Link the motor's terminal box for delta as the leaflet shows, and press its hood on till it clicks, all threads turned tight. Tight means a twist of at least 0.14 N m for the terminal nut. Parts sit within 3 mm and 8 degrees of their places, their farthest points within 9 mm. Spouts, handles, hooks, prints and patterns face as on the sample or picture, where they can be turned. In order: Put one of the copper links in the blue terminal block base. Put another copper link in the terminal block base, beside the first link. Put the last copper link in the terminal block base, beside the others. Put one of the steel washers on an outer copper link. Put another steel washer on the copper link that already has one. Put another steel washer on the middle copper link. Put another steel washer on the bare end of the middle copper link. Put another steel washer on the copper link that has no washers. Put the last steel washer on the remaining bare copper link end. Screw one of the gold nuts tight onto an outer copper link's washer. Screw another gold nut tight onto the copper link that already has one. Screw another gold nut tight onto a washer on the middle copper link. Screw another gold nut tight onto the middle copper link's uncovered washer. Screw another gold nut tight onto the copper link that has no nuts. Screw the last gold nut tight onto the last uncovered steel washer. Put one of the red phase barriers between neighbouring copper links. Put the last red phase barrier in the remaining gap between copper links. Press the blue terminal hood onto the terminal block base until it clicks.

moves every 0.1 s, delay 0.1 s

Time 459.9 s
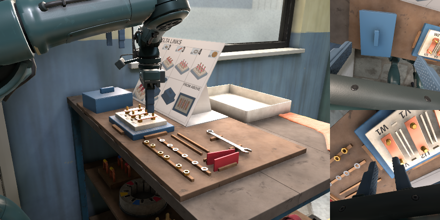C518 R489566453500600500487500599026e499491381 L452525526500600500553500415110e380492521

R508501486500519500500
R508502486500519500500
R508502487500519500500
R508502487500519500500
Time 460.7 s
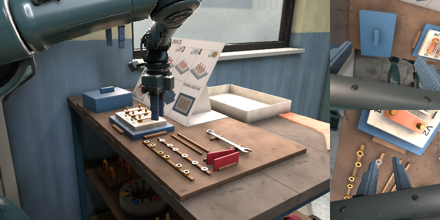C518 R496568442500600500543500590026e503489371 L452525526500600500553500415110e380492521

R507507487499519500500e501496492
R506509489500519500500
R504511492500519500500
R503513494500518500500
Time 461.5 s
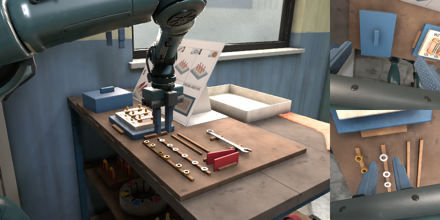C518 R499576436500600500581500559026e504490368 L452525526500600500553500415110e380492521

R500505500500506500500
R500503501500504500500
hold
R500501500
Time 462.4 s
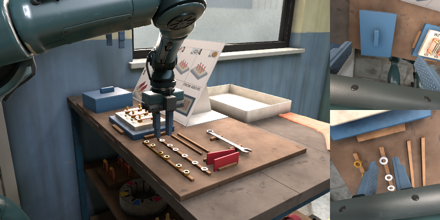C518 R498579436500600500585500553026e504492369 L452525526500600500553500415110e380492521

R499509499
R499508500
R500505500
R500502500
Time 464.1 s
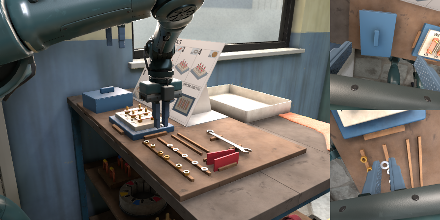C518 R496568439500600500585500553015e503487369 L452525526500600500553500415110e380492521

R473485537
R469494542
R468498544
R468500544
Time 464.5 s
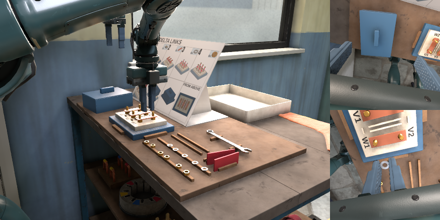C518 R483564455500600499585500553015e496486385 L452525526500600500553500415110e380492521

R469501543
R472501539
R476502533
R482505525
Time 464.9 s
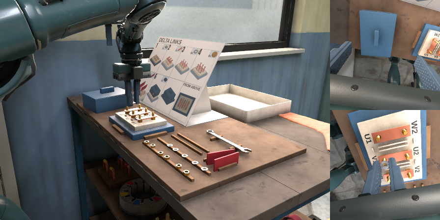C518 R471565471500600499585501553015e486490401 L452525526500600500553500415110e380492521

R487507517
R494508509
R499508503
hold
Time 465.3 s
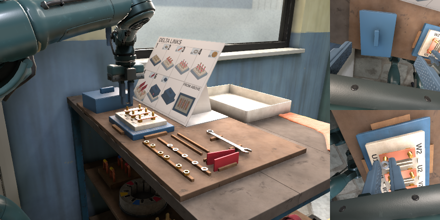C518 R468568476500600500585500553015e482493405 L452525526500600500553500415110e380492521

R500502500
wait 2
R500501500
R500502500500500499500
R500504500
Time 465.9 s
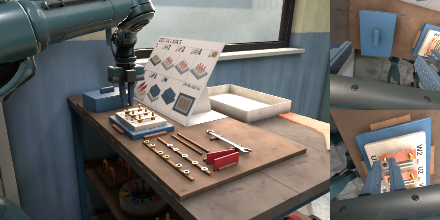C518 R468568476500600500585500553015e482493405 L452525526500600500553500415110e380492521

R499505500
R500506500
R500506500
R500500500
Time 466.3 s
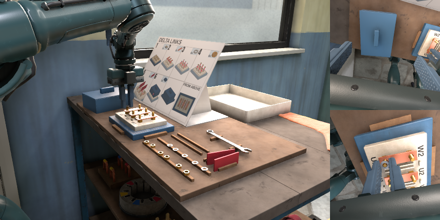C518 R468570476501600500585500553015e482494406 L452525526500600500553500415110e380492521

hold
hold
hold
hold
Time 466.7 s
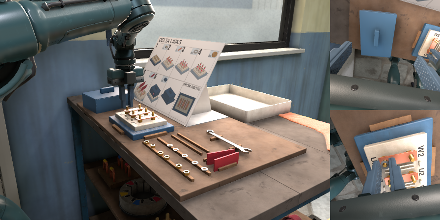C518 R468570476501600500585500553015e482494406 L452525526500600500553500415110e380492521

hold
R501498499
R501496499
R500496499500500501500
R500497500
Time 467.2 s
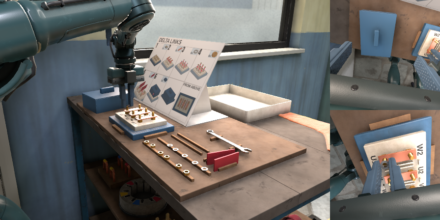C518 R468569476500600500585500553015e482493405 L452525526500600500553500415110e380492521

hold
hold
hold
R500500500501500500500
R500501500502500501500
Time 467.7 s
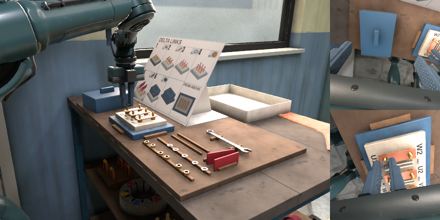C518 R468568476500600500585500553015e483493405 L452525526500600500553500415110e380492521

R500501500504500502500
R500502500506500504500
R500502500507500504500
R499502500506500504500
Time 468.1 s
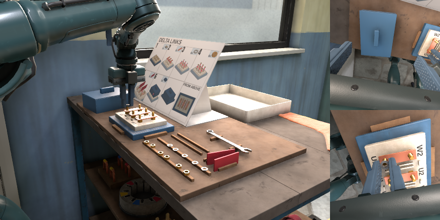C518 R468569476496600507585500553015e485493402 L452525526500600500553500415110e380492521

R499501500505500503500
R500501500504500502500
R500502500
R500504500
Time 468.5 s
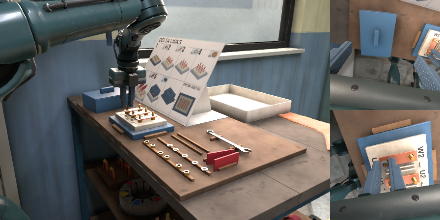C518 R468569476492599513585500553015e489494398 L452525526500600500553500415110e380492521

R500505500
R500506500
R500506500
R500506500
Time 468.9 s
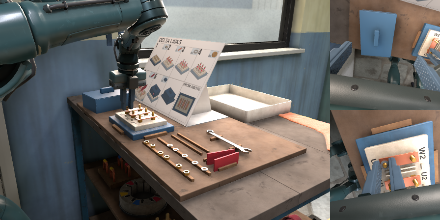C518 R468572476492599513585500553015e489496399 L452525526500600500553500415110e380492521

R501504500
R500500500
hold
hold
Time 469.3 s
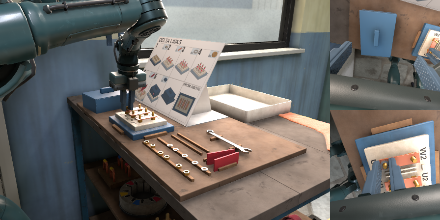C518 R468572476492599513585500553015e489496399 L452525526500600500553500415110e380492521

hold
hold
hold
R500500500500500500510
R501500500500500500507
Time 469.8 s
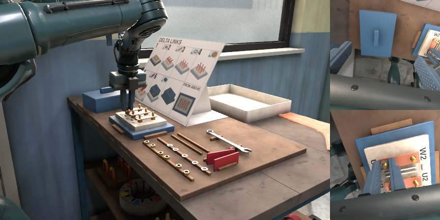C518 R468572476492599513585500553015e489496399 L452525526500600500553500415110e380492521

hold
hold
hold
R500496500
R500492499500500500504
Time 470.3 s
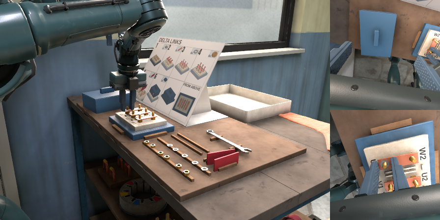C518 R468572476492599513585500553022e489496399 L452525526500600500553500415110e380492521

R502486497
R505484493499500500500
R512487483498500499500
R519493472498500499500
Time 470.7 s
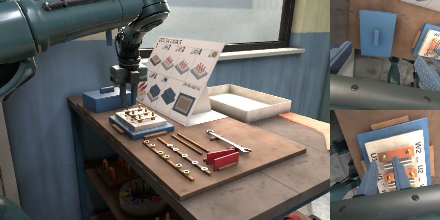C518 R470566472493599512585500553026e491492395 L452525526500600500553500415110e380492521

R526498463498500499500
R530501459497500499500
R531503458496500498500
R530504458496500498500
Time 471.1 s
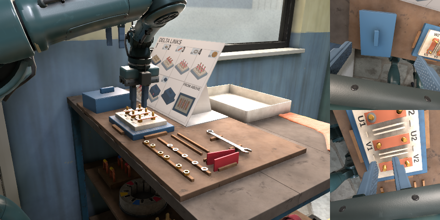C518 R481565458494599509585500553026e497490385 L452525526500600500553500415110e380492521

R530504458497500499500e512494464
R531504457497500499500
R529504459497500498500
R527506461497499498500
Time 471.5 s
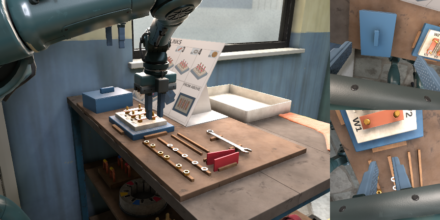C518 R495567439497600505585500553026e504488366 L452525526500600500553500415110e380492521

R523510468497499499500
R519515474497500499500
R511519485
R504521494498500499500
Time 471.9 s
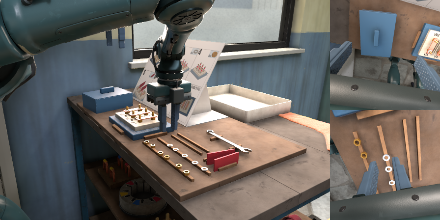C518 R503573428499600501584500554026e506490357 L452525526500600500553500415110e380492521

R500517499
R500511500
hold
R500502500
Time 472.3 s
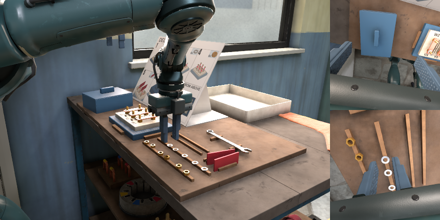C518 R504578428500600500584500554026e506493359 L452525526500600500553500415110e380492521

hold
hold
R500502500
R500505500
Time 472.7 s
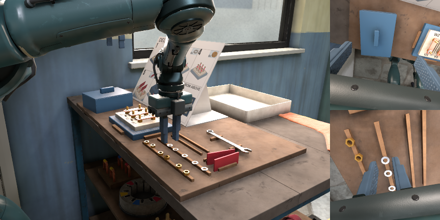C518 R504579428500600500584500554026e506493359 L452525526500600500553500415110e380492521

R501508500
R501508500
R500507500
R500505501
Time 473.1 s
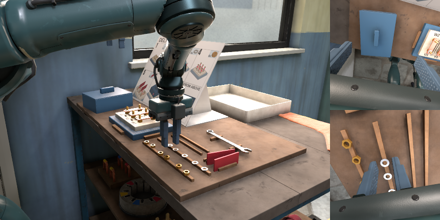C518 R504582428499600500584500554026e507495360 L452525526500600500553500415110e380492521

hold
hold
hold
R500500500500500499486
hold
